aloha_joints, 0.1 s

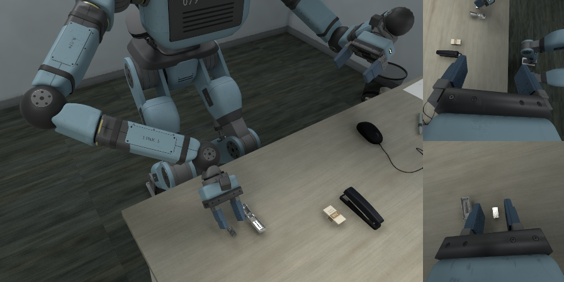R joints 60 45 -90 98 9 -56 -93, 680 -267 47, 80 -4 -60, -5 -100 0, 40. L joints 42 36 -26 105 95 -87 132, 577 199 294, 1 -79 -61, -99 6 -9, 94. Torso joints 266. Camera 1046 -586 751, -61 42 -67, 54 84 3
[0.730, 0.626, -0.449, 1.837, 1.653, -1.515, 2.299, 1.00, 1.051, 0.786, -1.569, 1.713, 0.155, -0.975, -1.631, 0.43, 0.266]

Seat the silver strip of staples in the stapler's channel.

[0.730, 0.627, -0.449, 1.837, 1.653, -1.515, 2.299, 1.00, 1.033, 0.772, -1.572, 1.679, 0.134, -0.948, -1.622, 0.28, 0.266]
